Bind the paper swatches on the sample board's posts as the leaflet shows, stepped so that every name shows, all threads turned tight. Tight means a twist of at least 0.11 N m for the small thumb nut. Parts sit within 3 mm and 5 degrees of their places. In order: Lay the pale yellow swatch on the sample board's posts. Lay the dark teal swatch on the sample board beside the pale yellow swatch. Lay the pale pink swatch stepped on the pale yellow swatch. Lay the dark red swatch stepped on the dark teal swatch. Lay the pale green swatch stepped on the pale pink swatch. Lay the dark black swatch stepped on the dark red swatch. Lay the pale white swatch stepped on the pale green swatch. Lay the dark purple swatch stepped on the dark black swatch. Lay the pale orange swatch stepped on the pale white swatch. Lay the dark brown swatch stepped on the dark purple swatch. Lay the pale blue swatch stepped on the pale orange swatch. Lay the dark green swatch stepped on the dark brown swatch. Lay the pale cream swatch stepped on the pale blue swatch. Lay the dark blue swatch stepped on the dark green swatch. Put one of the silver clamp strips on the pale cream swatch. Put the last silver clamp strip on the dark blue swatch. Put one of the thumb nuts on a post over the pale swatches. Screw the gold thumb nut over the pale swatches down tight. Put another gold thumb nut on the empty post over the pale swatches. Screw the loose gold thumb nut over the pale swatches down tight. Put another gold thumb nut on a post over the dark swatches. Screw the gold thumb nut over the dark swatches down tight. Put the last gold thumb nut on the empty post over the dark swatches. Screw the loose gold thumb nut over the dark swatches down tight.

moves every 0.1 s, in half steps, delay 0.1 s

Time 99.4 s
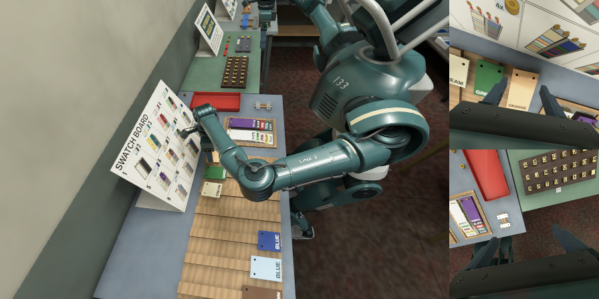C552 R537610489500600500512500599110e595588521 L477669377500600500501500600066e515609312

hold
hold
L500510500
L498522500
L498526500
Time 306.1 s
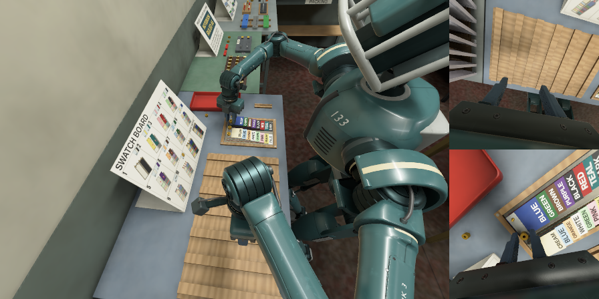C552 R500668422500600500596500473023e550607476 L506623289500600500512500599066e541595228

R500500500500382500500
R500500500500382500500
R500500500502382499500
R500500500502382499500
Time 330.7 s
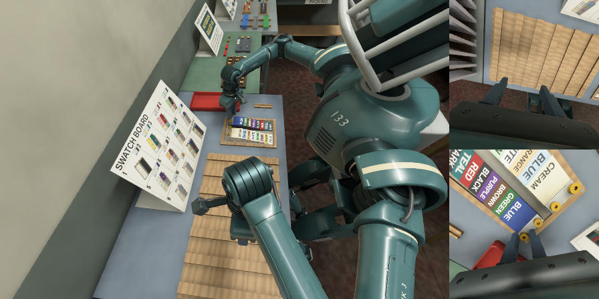C552 R501668432500600500453500412023e557610480 L506623289500600500512500599066e541595228

R500500500500382500500
R500500500500382500500
R500500500500382500500
R500500500500382500500e498490501
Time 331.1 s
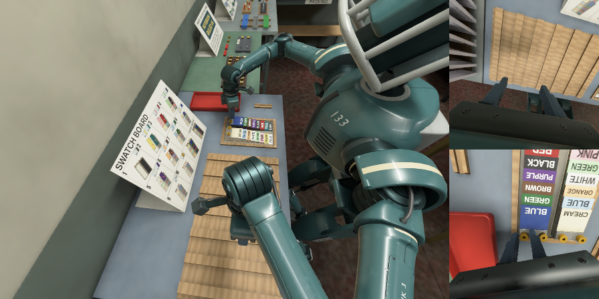C552 R500668432500600500540500408023e557610480 L506623289500600500512500599066e541595228

R500500500500382500500
R500498500502382499500
R500500500502382499500
R500500500500382500500
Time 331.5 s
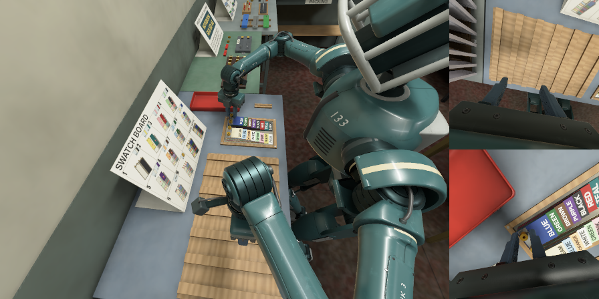C552 R501668431500600500597500475023e557609480 L506623289500600500512500599066e541595228

R500500500500382500500
R500500500500382500500
R498500501500382500500e497494499
R500500500500382500500
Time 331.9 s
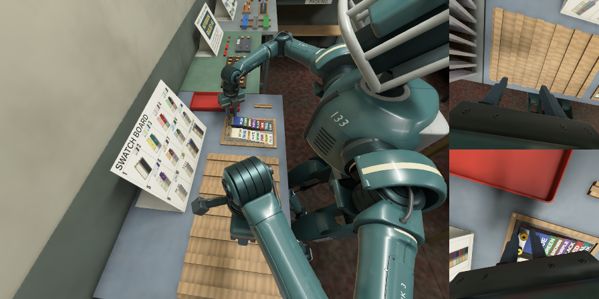C552 R500668432500600500580500560023e557608480 L506623289500600500512500599066e541595228

R500500500502382499500
R500500500502382499500
R500500500502382499500
R500500500500390500486e497492499
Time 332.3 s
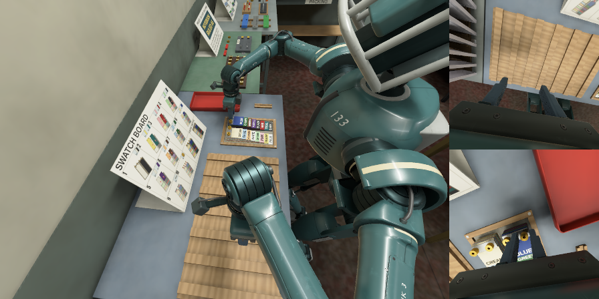C552 R500668432500600501503500600023e557608480 L506623289500600500512500599066e541595228

R500500500499432498500
R500500500500478500500
R500500500
R500500500500508500500
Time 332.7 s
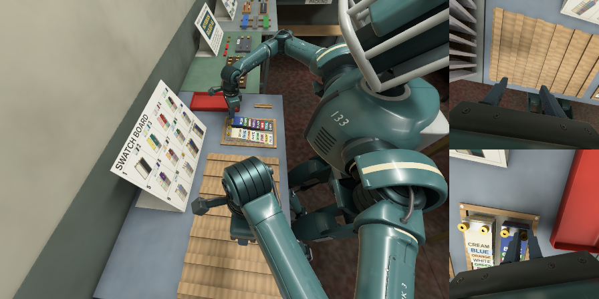C552 R500668431500600500472500596015e557607480 L506623289500600500512500599066e541595228

R500500500500550500500
R500500500500596500500
R500500500500614500500
R500500500500616500500
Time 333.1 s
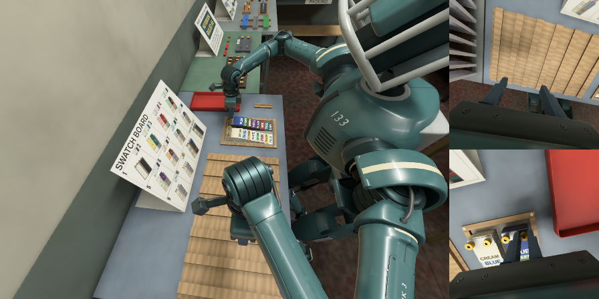C552 R500668432500600500531500595015e557608480 L506623289500600500512500599066e541595228

R500500500498618501500e500498500
R500500500498614501500
R500500500500586500500
R500500500500554500500
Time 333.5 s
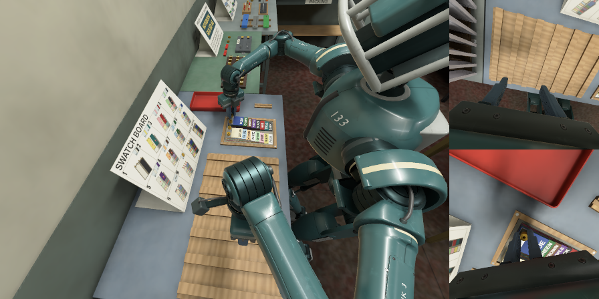C552 R500668432500600500590500544015e557608480 L506623289500600500512500599066e541595228

R500500500500542500500
R500500500500540500500
R500500500500538500500
R500500500500544500500
